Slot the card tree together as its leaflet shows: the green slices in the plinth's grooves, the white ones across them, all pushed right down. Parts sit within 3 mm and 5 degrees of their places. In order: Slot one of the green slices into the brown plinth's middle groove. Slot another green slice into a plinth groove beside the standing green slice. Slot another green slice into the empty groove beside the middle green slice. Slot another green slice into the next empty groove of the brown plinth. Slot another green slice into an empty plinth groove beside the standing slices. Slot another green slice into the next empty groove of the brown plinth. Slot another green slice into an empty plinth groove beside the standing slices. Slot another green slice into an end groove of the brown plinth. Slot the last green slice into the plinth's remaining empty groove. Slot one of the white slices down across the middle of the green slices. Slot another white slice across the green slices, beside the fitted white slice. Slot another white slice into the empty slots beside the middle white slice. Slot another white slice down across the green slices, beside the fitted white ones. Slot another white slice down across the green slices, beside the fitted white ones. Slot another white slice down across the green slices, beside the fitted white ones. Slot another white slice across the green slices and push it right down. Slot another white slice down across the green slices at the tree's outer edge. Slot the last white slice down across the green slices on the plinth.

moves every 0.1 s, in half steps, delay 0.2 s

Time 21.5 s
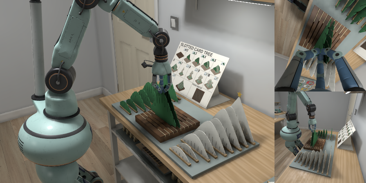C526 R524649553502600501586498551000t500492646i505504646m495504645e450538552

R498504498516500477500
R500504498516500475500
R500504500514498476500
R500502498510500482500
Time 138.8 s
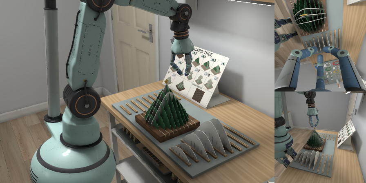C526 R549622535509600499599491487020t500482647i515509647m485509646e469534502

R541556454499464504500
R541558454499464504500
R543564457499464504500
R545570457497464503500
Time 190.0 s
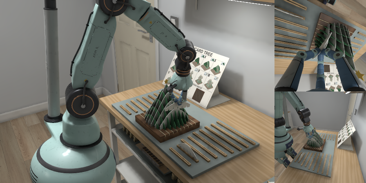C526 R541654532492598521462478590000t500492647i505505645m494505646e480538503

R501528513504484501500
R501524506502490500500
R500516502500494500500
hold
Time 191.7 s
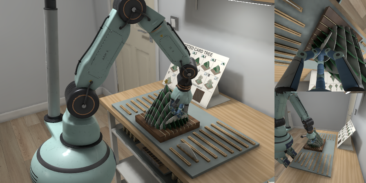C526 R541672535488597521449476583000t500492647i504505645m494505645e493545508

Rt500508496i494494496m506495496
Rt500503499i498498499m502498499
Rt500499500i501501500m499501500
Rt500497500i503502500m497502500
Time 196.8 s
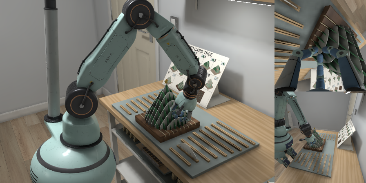C526 R542673534480592533453461579015t500485646i513508646m487507646e499549505

R500512502498500500500
hold
R500502500
R500490500
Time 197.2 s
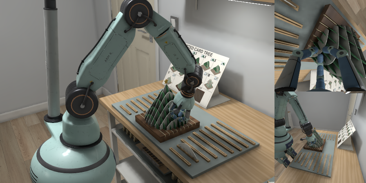C526 R541675534482593531452464580015t500485646i513508646m487508646e499549506

R500476498500502500500t500498500i502501500m497501500
R500462492498512500500m498501500
R499454485494524499500t500498500
R501456478493532496500
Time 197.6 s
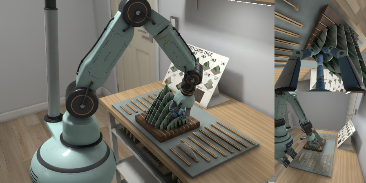C526 R542670534483594531456465582018t500484646i514509646m485508646e495546505

R503464470493534496500
R504472466492536498500
R504476464490536498500
R504484464490536500500
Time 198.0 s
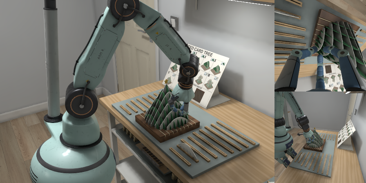C526 R542662528493595529477470593019t500483646i515509646m485509646e486540501

R504488464492536500500
R505494462492536500500
R502498464492534500500
R504502466490534500500
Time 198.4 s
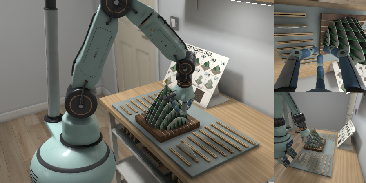C526 R543659519500597524504476597019t500483646i515509646m485509646e481538499

R504504466489536502500
R504508466491536502500
R504512466491536502500
R504514466491536504500
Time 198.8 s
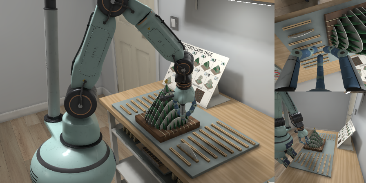C526 R544660512505599516530483594019t500483646i515509646m485509646e480537498

R503516468493536504500
R503520468493536504500
R505524470493534504500
R504528472493534504500
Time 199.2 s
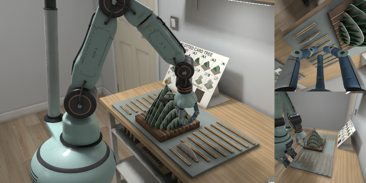C526 R545664504506599509555489583019t500483646i515509646m485509646e482538498

R504530472493534504500
R503530476493532504500
R502532482495528505500
R503532486497524505500
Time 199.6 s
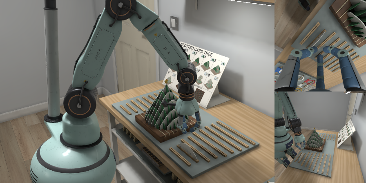C526 R546670498504600503574495567019t500483646i515509646m485509646e488541497

R503530488497520503500
R502528492497518503500
R501524496498514501500
R500514500
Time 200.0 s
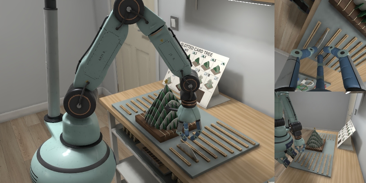C526 R546677495500600501584499554019t500483646i515509646m485509646e494544497

R498504500500502500500
hold
R500500500
R500502500
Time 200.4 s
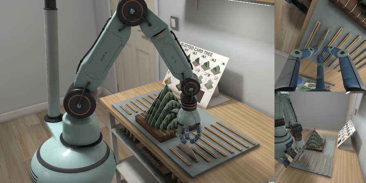C526 R546678495500600500586500551019t500483646i515509646m485509646e496545497

R500516500
R500528500t500505500i496497500m504498500
R500532500500500502500
R500528500t500505500
R500516500t500505500i496498500m504498500
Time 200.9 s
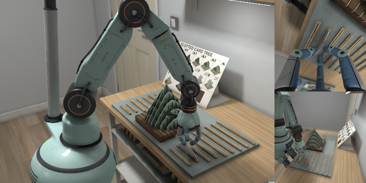C526 R546682495500600500586500551016t500485647i514508647m486508646e499548498

Rt500505500i496498500m504498500
R500500500t500505500i496498500m504498500
Rt500500499i495497500m504497500
Rt500499500i495497500m500499500
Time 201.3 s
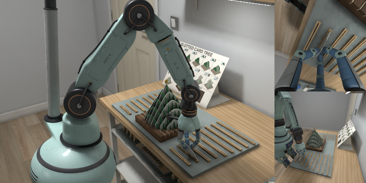C526 R546685495499600500586500551006t500490647i510506647m490506647e501549498

Ri495496499
Rt500506498i497497497m504497497
R500498500t500510496i493495494m509495495
R500484500t500512495i490493492m512493493
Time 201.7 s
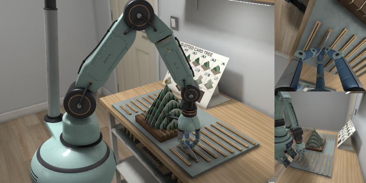C526 R546685495499600500586500551004t500489647i506505648m491505647e501549498

R498464501500504498500t500510495
R485442513500512498500m508493494
R471424528501522496500m508493494
R455420543501528496500
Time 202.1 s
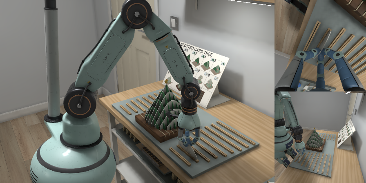C526 R546680496500600500587500549000t500491647i505505646m495505645e494545498

R443428551503532497500
R437436551503536495500
R433442550501538494500
R433448550501538496500
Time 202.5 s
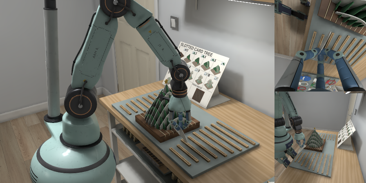C526 R535664505504600501596496528000t500491647i505505646m495504645e473534499

R435452549501538496500
R438456547501536496500
R439458552501538494500
R446462557499538494500
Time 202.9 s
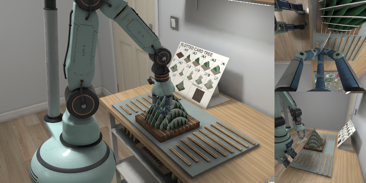C526 R521652516509600499600491500000t500491647i505504646m495504645e453530495

R453466563499538496500
R465470572499538496500
R476474579499536496500
R488480586499538496500
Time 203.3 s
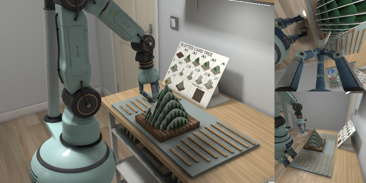C526 R510644529514599495595485472000t500491647i505504646m495504645e447529489

R502488589499538498500
R511496593499538498500
R519502595497538495500
R525514594497538495500
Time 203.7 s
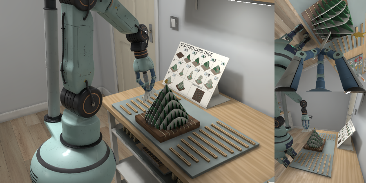C526 R508640547515598489583482447000t500491647i505504645m495504645e457531498

R532528594497536495500
R530548583497534495500
R527564568499530496500
R519564543499522498500
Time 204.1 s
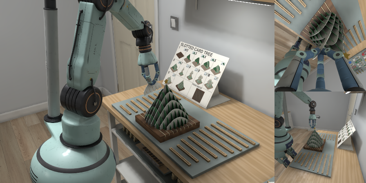C526 R514644567514597482564477427000t500491647i505505645m495504645e469538519

R509556523500516498500
R504542509500512498500
R501530502500508500500
R500516500
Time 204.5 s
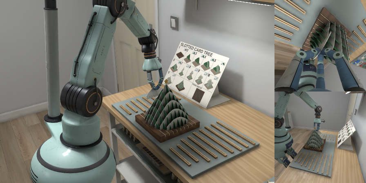C526 R517657576513597478551475418000t500491647i505504646m495504645e475545530

R500506498
hold
hold
R500508498
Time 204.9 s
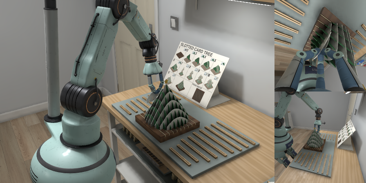C526 R518660576512597478549475417000t500491647i505504645m495504645e476546531

R500516498
R500518498
R502520500m508494495
R502530500
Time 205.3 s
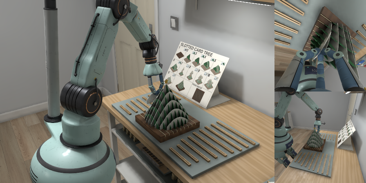C526 R518663575512597478549475417000t500491647i505505645m495504645e477546532

R500538500
R500534500
R498524500
hold
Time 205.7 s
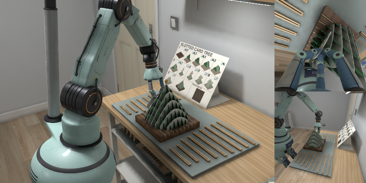C526 R518669576512597478549475417000t500491647i505505645m495505645e479549535

R500502500
hold
hold
Rt500508495i493494495m507495495
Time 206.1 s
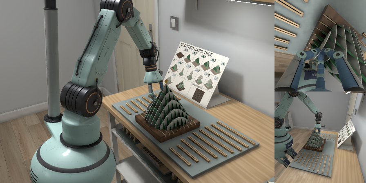C526 R518671576512597478549475417000t500491647i505504645m495505645e480550536

Rt500502498i499498498m501498498
Rt500496500i506502501m494502501
Rt500494500i508503501m492503501
Rt500494500i509503502m491503502
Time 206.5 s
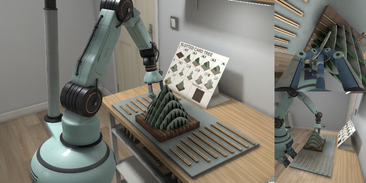C526 R518671576512597478549475417001t500490647i506505645m494505645e479550536

Ri506502501m494502501
Rt500499500i502501500m498501501
hold
hold
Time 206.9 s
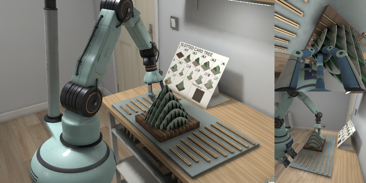C526 R518671576512597478549475417015t500485646i513508646m486508647e479550536

hold
R497506503495500495500
R497510505490500490500
R496510507488500489500
R496510507490500491500
R497512505493500496500
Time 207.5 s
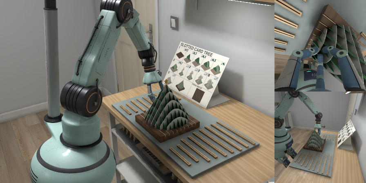C526 R517673576517594472547467418015t500485646i513508646m486508647e479552539

R498514501
R500508500
R500502500
R500492500
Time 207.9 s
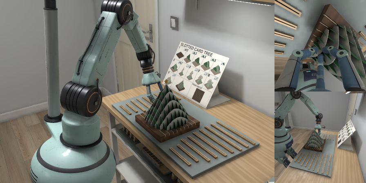C526 R517675577519593469547464419015t500485646i513508646m487508647e479554542

R500476500502500500500t500494500i506503500m494502500
R492454506507500504500t500485500i513507500m487507500
R483436512513500507500
R478424517518500510500
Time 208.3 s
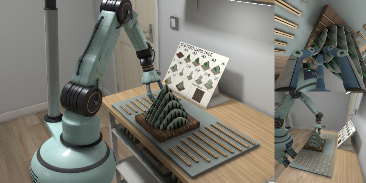C526 R516669578518594471547466419025t500479647i518510646m483510647e477551539

R475418521520500513500
R475416521520500513500
R475416521522500513500
R477422519520500513500
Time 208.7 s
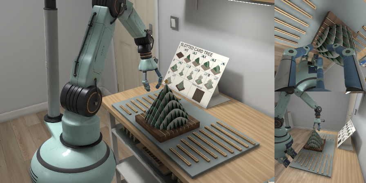C526 R511652582510598485550482415045t500470646i526515646m474515647e472542527

R479428518518500510500
R484446515512500509500
R488462509509500506500
R495482505
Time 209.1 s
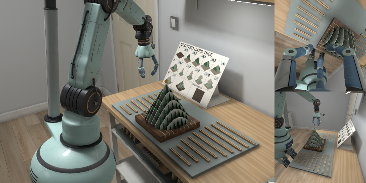C526 R506637586503600498551497414045t500470646i526515646m474515647e467537518

hold
hold
hold
R500500500
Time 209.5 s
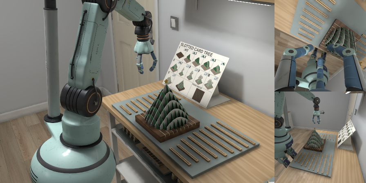C526 R505634587502600500550499414045t500470646i526515646m474515647e467536517

hold
hold
hold
hold
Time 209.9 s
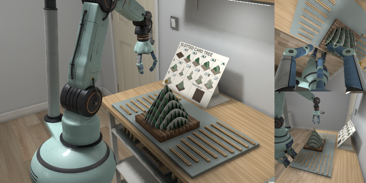C526 R505634587502600500550499414045t500470646i526515646m474515647e467536517

hold
hold
hold
hold
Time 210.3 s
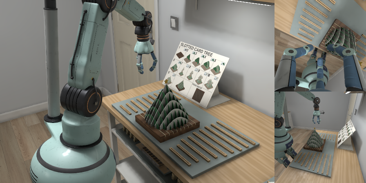C526 R505634587502600500550499414045t500470646i526515646m474515647e467536517

done
